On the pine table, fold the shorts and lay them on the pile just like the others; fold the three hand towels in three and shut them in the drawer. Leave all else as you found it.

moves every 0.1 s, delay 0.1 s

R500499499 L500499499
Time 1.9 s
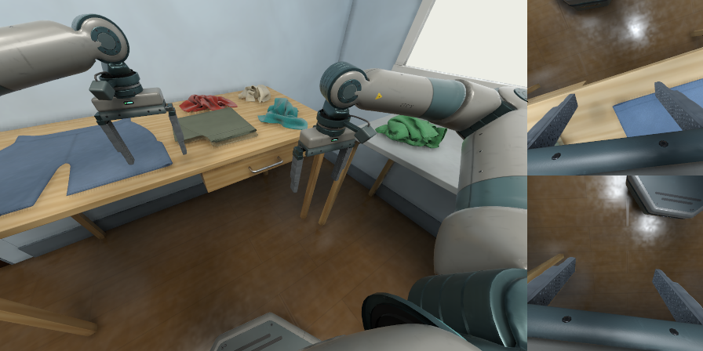C543 R537593342500600500406500465128e620539336 L424576351500600500406500465128e372522285 E480542

E510499
E535495
E569490
E597486
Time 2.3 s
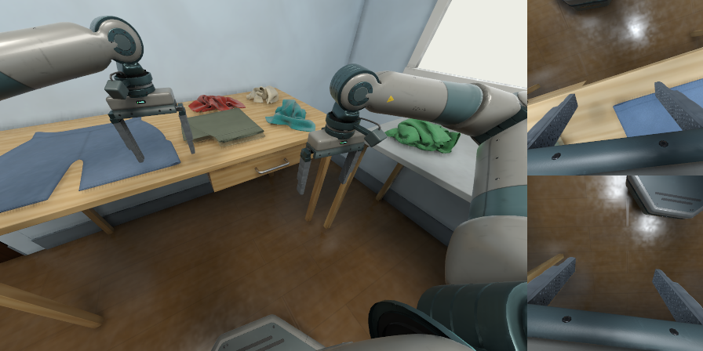C542 R545593338500600500404500472128e628539327 L433576356500600500404500472128e376522294 E484542

R499499499 E609484
E601486
E573490
hold
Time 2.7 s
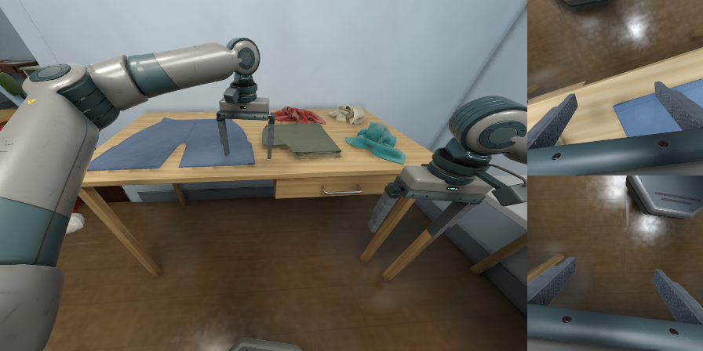C538 R587594309500600500401500515128e657541263 L493577372500600500401500515128e416523339 E509538

hold
hold
hold
hold
hold
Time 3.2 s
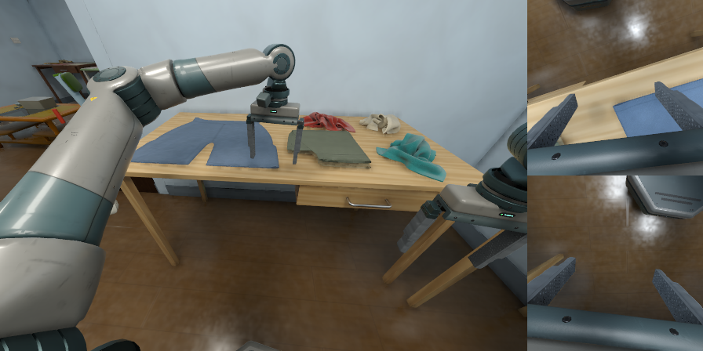C538 R595595300500600500403500524128e660541248 L507578372500600500403500524128e427524347 E514537

hold
R499498499 L498498499
R499494499e500496501 L498495499e501497501
R499489499e500491501 L499490499e501492501
R499484499e500485501 L499484499e501486501
R499479499e500480501 L499479499e501480501
R499473500e500474502 L499473499e501475500
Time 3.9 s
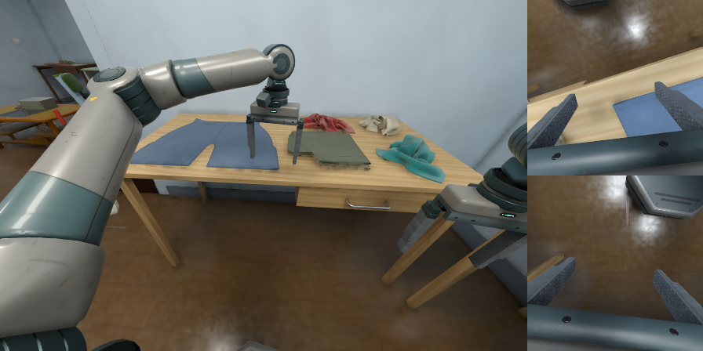C538 R595594300500600500403500524128e660541248 L507578372500600500403500524128e426524347 E514537

R499467500e499471502 L499468500e502471500
R499464500e499469502 L499464500e502470500
R499464499e499469502 L499464499e502469500
R499465499e499469502 L499465499e502469500
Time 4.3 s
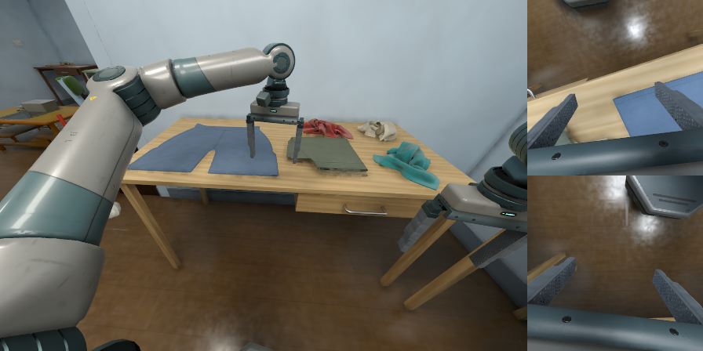C538 R595594300500600500403500524128e660541248 L507577372500600500403500524128e427523347 E514537

R499467499e499470502 L499467499e502470500
R499470499e500471501 L499470499e501472501
R499470499e500471501 L499470499e501472501
R499470499e500470501 L499470499e501472501
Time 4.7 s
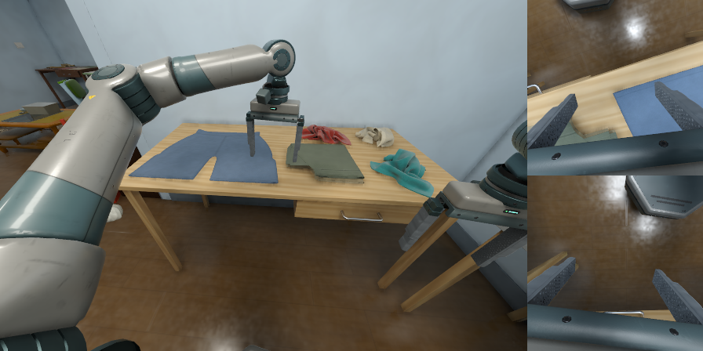C538 R595593300500600500403500524128e660540248 L507576372500600500403500524128e427523346 E514537

R499468499e500470502 L499469499e501471501
R499468499e500469502 L499468499e501470501
R499467499e499469502 L499467500e501470500
R499469499e499470502 L499469500e501471500
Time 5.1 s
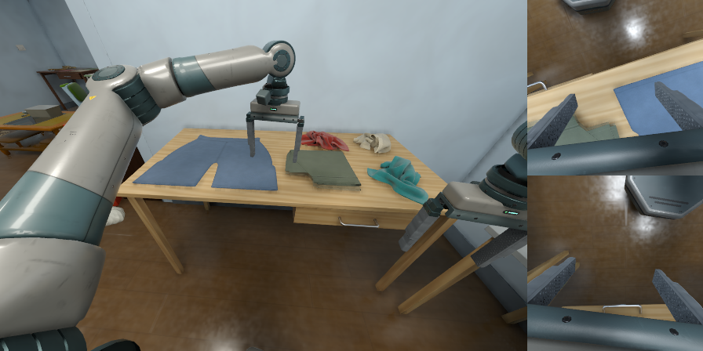C538 R595593300500600500403500524128e660541248 L507576372500600500403500524128e427523346 E514537

R499470499e500472502 L499471499e501472501
R499470499e500471502 L499470499e501472501
R499469500e500470502 L499469499e501471501
R499467499e499469502 L499467499e501470500
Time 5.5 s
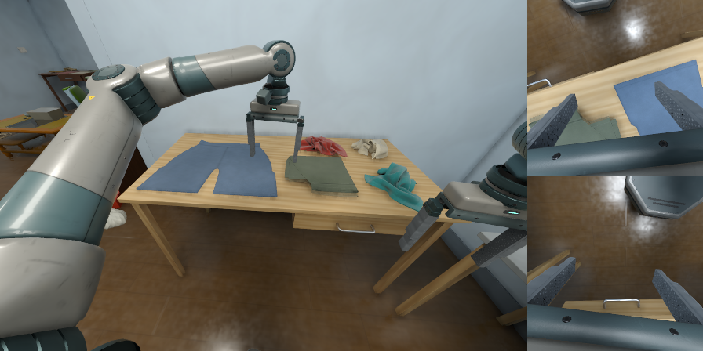C538 R595593300500600500403500524128e660541248 L507576372500600500403500524128e427523346 E514537

R499469499e499471502 L498469499e501471500
R499470499e499472502 L499470499e501472500
R499471499e500472502 L499471499e501473501
R499470500e500471502 L499471499e501472501
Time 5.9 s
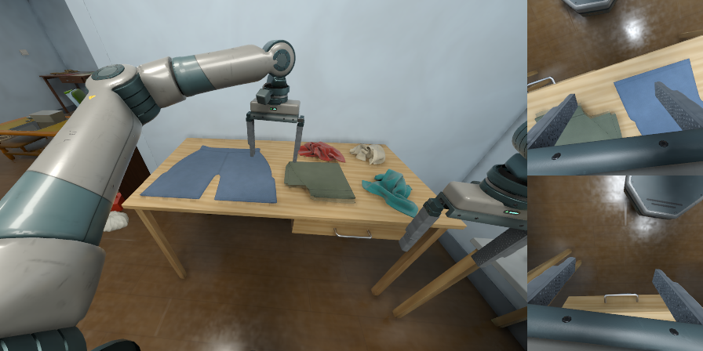C538 R595593300500600500403500524128e660540248 L507576372500600500403500524128e427523346 E514537

R499469499e500470502 L499469499e501471501
R498468499e499469502 L498468499e501470501
R498467499e499469502 L498467499e502470501
R499469499e499470502 L498469499e501471501
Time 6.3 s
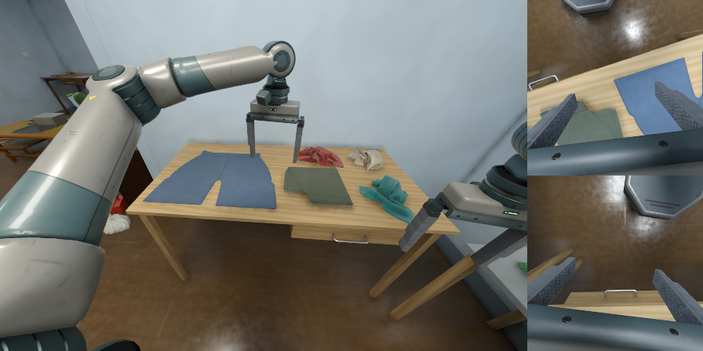C538 R595593300500600500403500524128e660541248 L507576372500600500403500524128e427523346 E514537

R499472499e500471501 L499473499e501473501
R499477499e500475501 L499478499e501476501
R499483499e500482502 L499484499e501483501
Re500489501 L499489499
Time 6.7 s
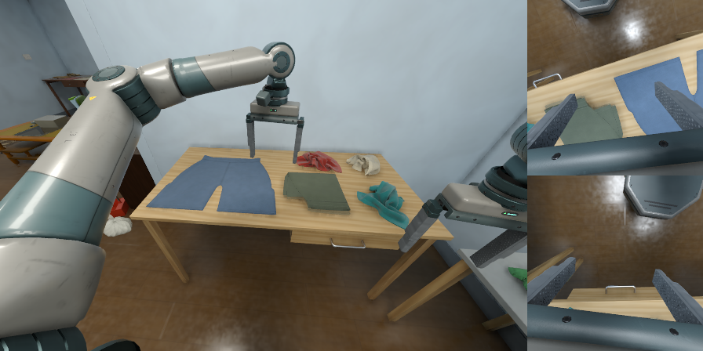C538 R595594300500600500403500524128e660541248 L507577372500600500403500524128e426523346 E514537

hold
hold
hold
hold
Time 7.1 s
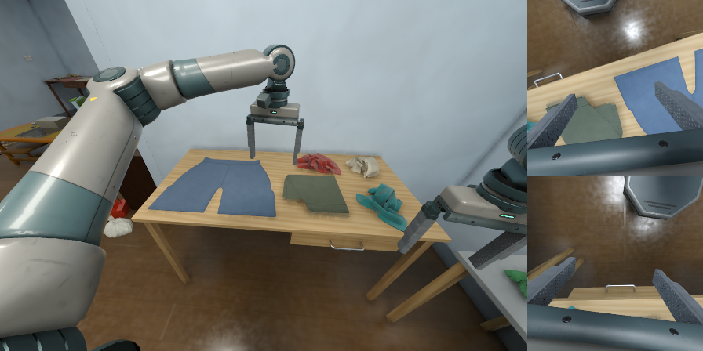C538 R595595300500600500403500524128e660541248 L507578372500600500403500524128e426524346 E514537

B502502501
B507506502
B515511503
B522516505
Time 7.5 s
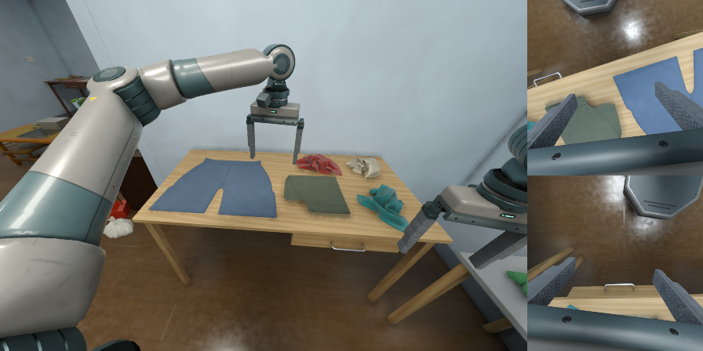C538 R595595300500600500403500524128e660541248 L507577372500600500403500524128e426524347 E514537

R497499503 B529521508
B535526509
B540531510
B545534511
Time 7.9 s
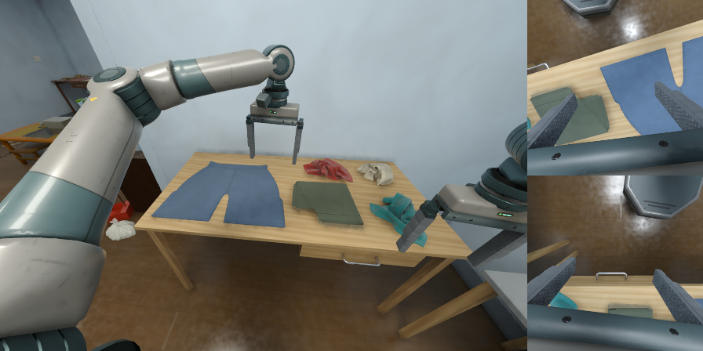C538 R594595300500600500403500524128e661541246 L506578372500600500403500524128e427524345 E514537

B549537513
L498499500 B552540514
B554542514
B555543514
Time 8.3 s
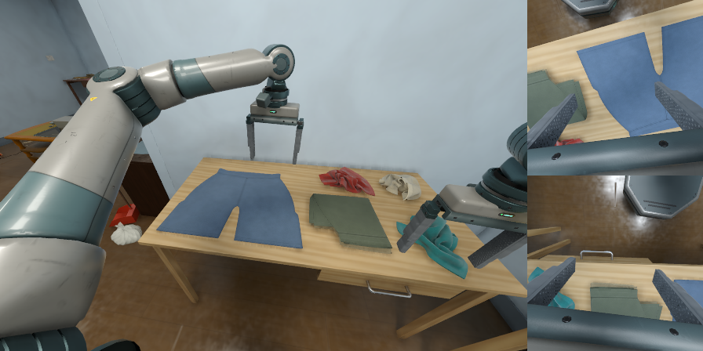C538 R594595300500600500403500524128e661541244 L506578372500600500403500524128e428524344 E514537

B556543515
B556543515
B555542515
B553540514
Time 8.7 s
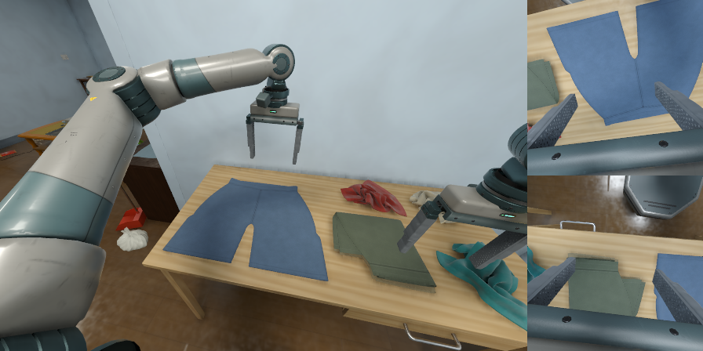C538 R595595300500600500403500524128e662541243 L507578372500600500403500524128e428524343 E514537

B550538513
B546535512
B541531511
B536527509
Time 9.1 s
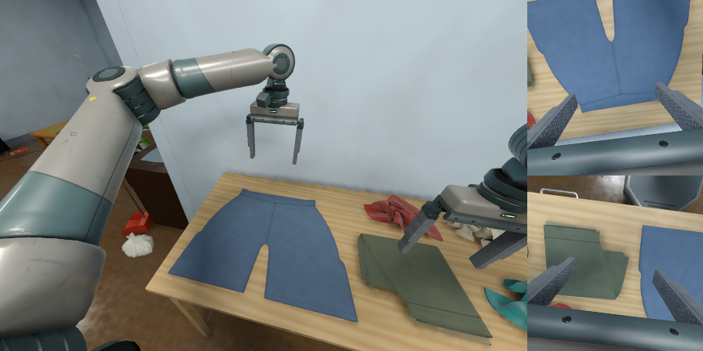C538 R595594299500600500403500524128e662541244 L507578371500600500403500524128e428524343 E514537

B531523508
B524519506
B517513505
B510508503
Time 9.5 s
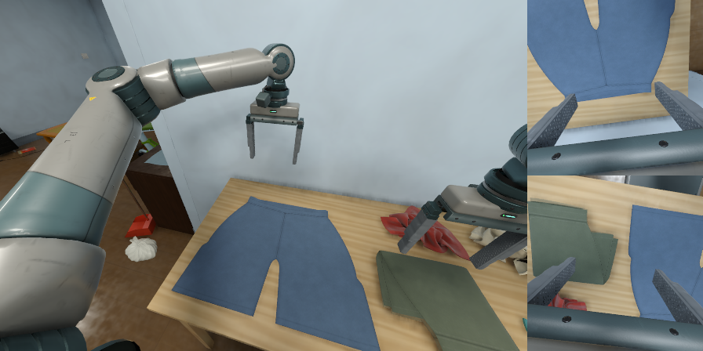C538 R595594299500600500403500524128e661541245 L507578371500600500403500524128e427523344 E514537

hold
hold
hold
hold
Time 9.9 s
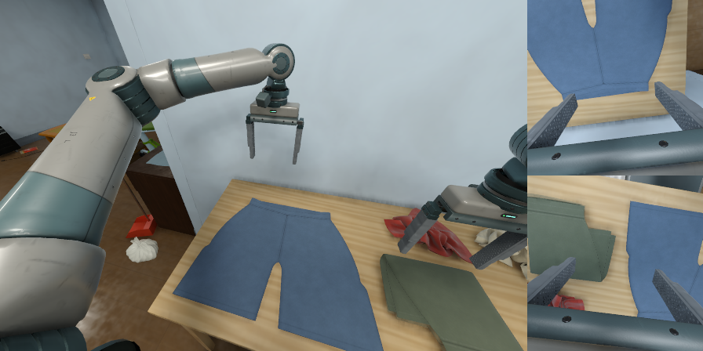C538 R595594299500600500403500524128e660541248 L507577371500600500403500524128e426524346 E514537

hold
hold
hold
hold
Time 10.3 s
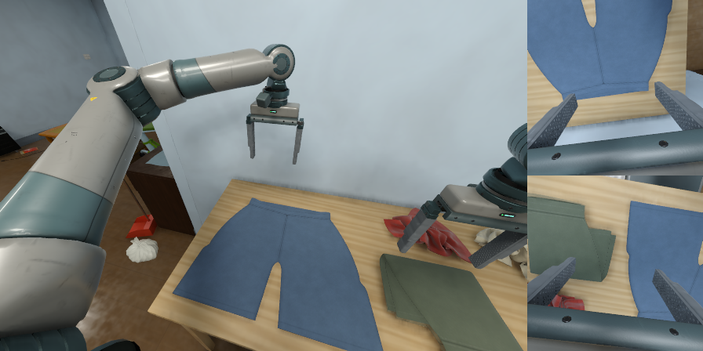C538 R595595300500600500403500524128e660541247 L507578372500600500403500524128e426524346 E514537

hold
hold
hold
hold
E488510
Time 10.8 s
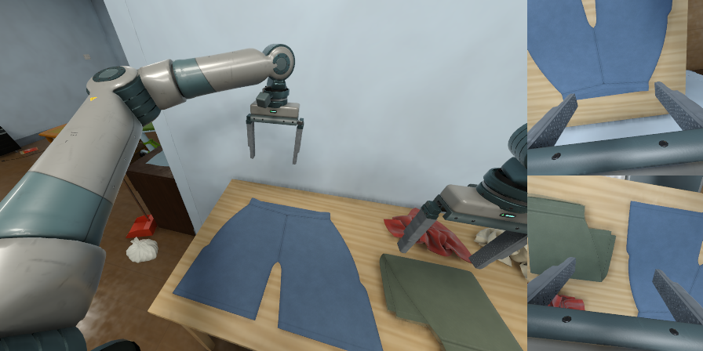C538 R595594300500600500403500524128e660541248 L507578372500600500403500524128e426524346 E514537

E463532
E434558
E417573
E422569
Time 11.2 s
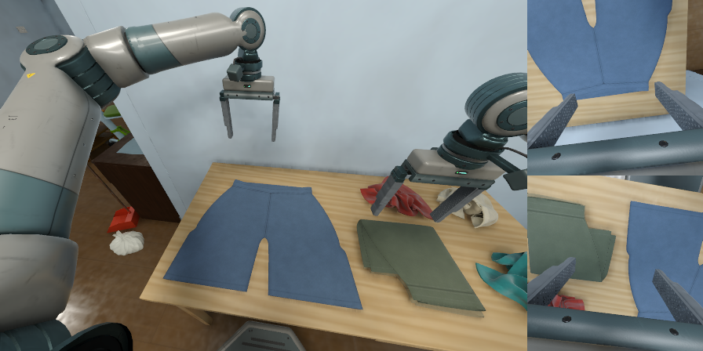C546 R581591316500600500400500508128e655538275 L483575372500600500400500508128e408521334 E505545

E446547
hold
hold
hold
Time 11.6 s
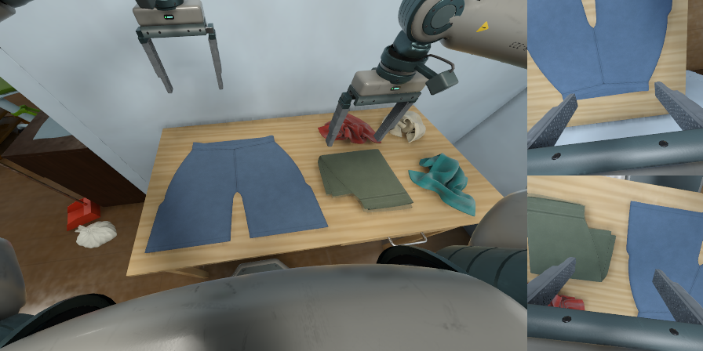C558 R560587335500600500401500485128e640534312 L451571368500600500401500485128e386517314 E492557

hold
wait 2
R496503516500500500494 L506504482500500500494
R493506533500500500488 L513509465500500500488
R491510548 L519514451
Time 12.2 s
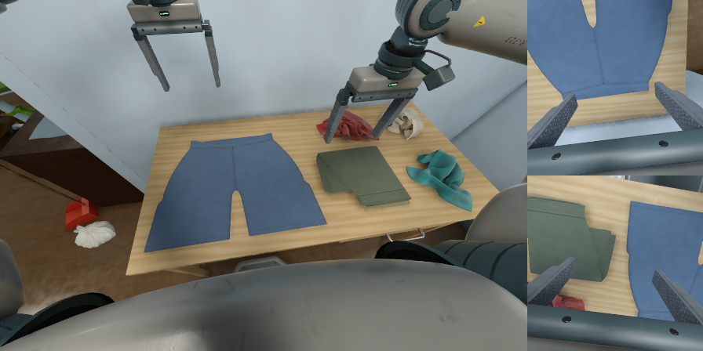C558 R559587336500600500401500484122e639534313 L450571367500600500401500484123e385516313 E491557

R489511553500500500494 L521516447500500500494
R488513554e477505524 L523518446e495503498
R488513553501500500494 L525518447500500499494e498501499
R487514551 L526519448
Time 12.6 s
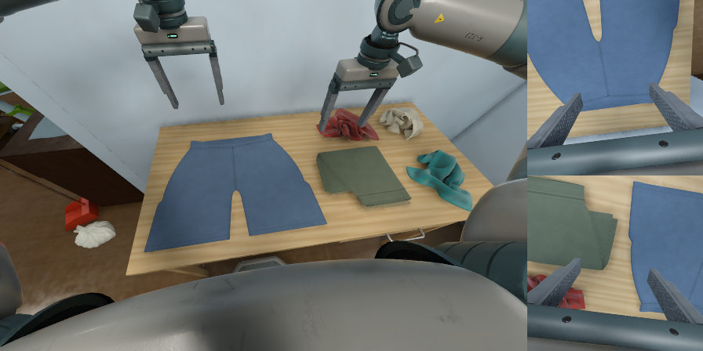C558 R556591351500600499401499485110e634536320 L457575352499600500401499484110e383517311 E491557

R487514549502500499494 L527519450499500499494
R486515547 L527520452
R486515545502500500494 L528521454499500500494
R486516543501500500500 L528522457
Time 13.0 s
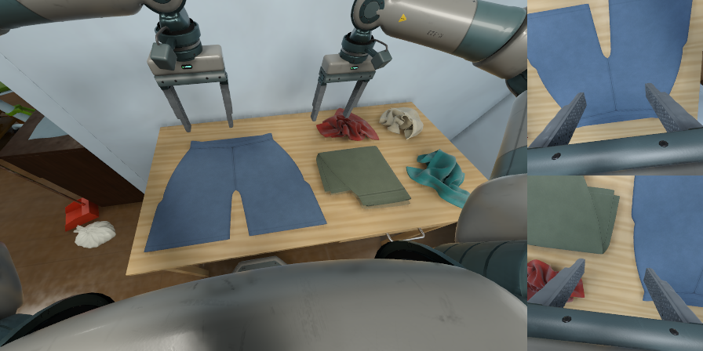C558 R552595367500600499401500485098e626537327 L465582337500600501401500484098e384517312 E491557

R486516540501500500494 L529522459499501500494
R486517536 L529523463
R486517533501500500494 L529523466500500499494
R486517529 L529524469500500499500
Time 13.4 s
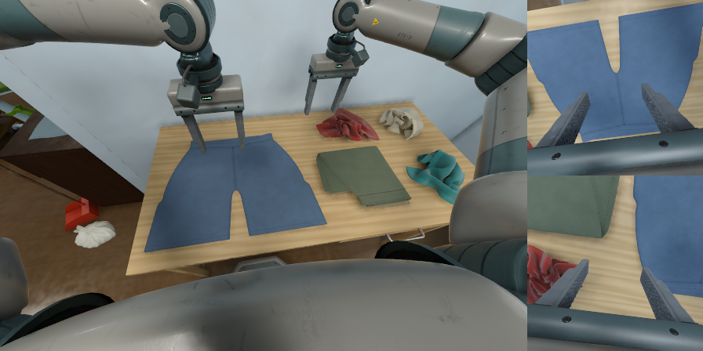C558 R548601380500600499401500485086e618540333 L474589324499600500401499485086e390518316 E491557

R487518526501500500496e476506515 L530524472500500499496
R486518523 L530525475e533510517
R486518521501500500496 L531525477499500499496e535509516
R484519519 L531526479e537511516
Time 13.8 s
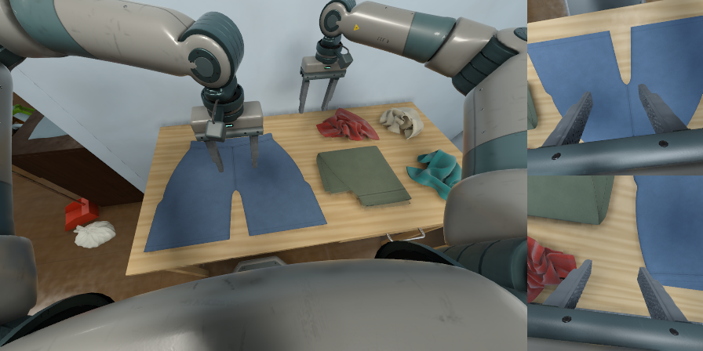C558 R544606389500600499401500485076e611542337 L484596316500600500401500485076e400520321 E491557

R483520517501500500496 L533527480500500500496e539515517
R481521516 L534528481e542519517
R480521516501500500496 L535529481500500500496e542519516
R478521515 L537529482
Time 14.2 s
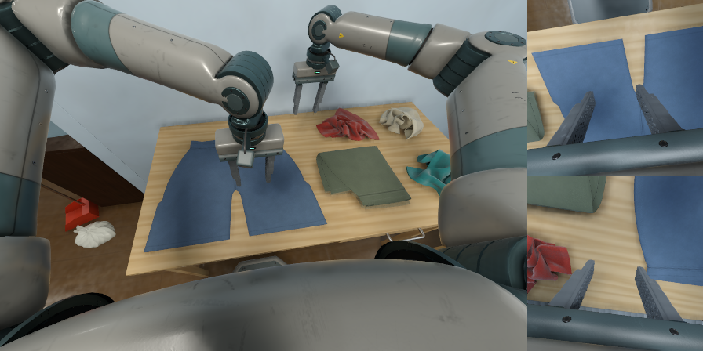C558 R539613395500600499401500485068e605545341 L494605310499600500401500485068e413524327 E491557

R476522514501500500496 L538530483500500499496
R475523513 L539531484
R473524512501500500496 L540532485500500499496
R472525511 L540533486
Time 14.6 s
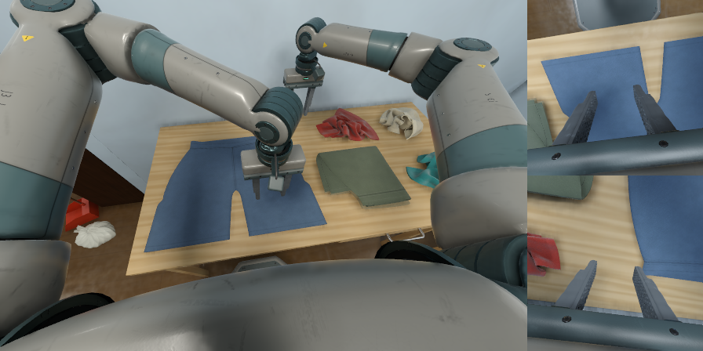C558 R532621400500600500401500485060e596549344 L506615305500600500401500485060e427530331 E491557

R471525509500500500496 L542533487500500499496
R470525508 L543534489
R469526507501500500496 L544534491501500499496
R468527506 L545535493
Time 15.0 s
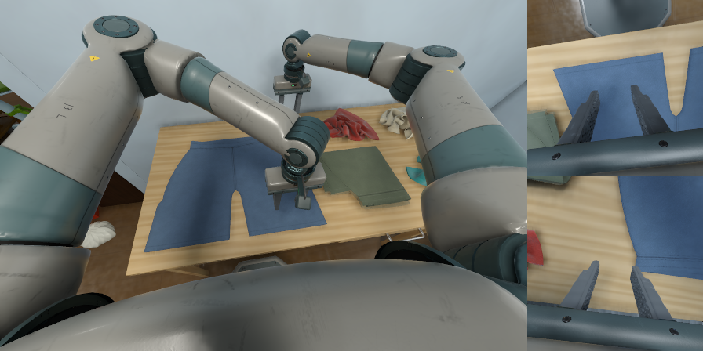C558 R523629403500600499401500485052e587553347 L519625301500600499401500484052e443538332 E491557

R467527504501500500496 L545536494501500500496
R466528501 L546537496
R466528500500500500496 L547538498500500499496
R466529498 L548538500
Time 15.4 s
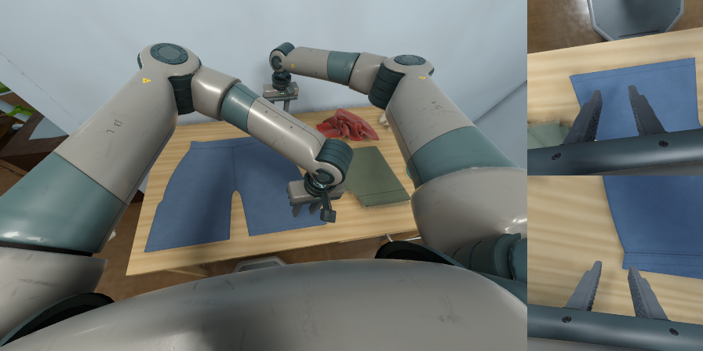C558 R513637405500600500401500485044e577558349 L533637300499600500401499484044e458547331 E491557

R467528497 L546536502
R475520497 L533526501e528528490
L519515501e515519494
hold
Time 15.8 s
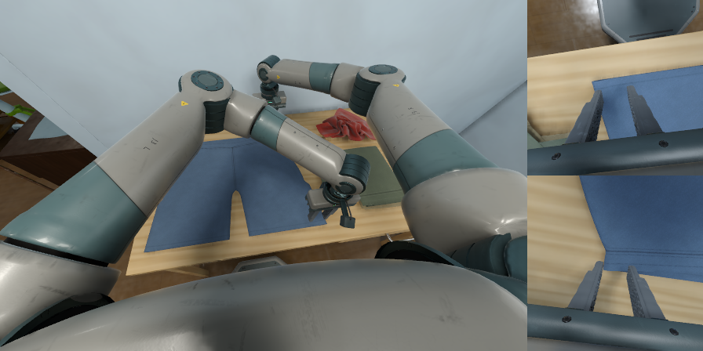C558 R504646405500600499401500485040e567564350 L547648300500600499401500484040e471557328 E491557

R497500499
hold
hold
hold
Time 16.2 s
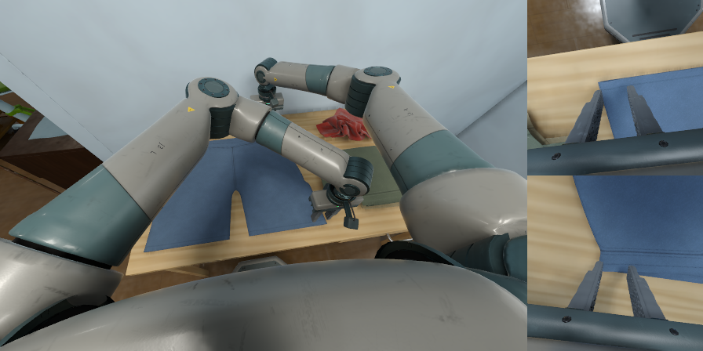C558 R502647405500600500401500485040e565564350 L549650300500600500401500484040e472559328 E491557

hold
R499498498 L499499498
R499497497 L498498498
hold
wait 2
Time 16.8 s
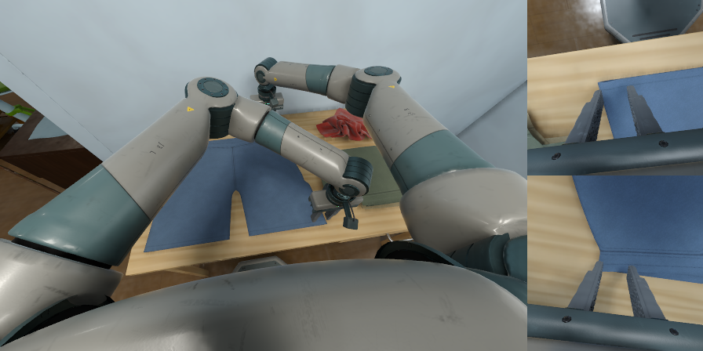C558 R502647405500600500401500485040e566564350 L549649300500600500401500484040e472559328 E491557

hold
R500509498 L500507499e498514499
R500519498 L500515498e497528497
R500525497 L500519498e495531497
R500524498 L499519499e497525497
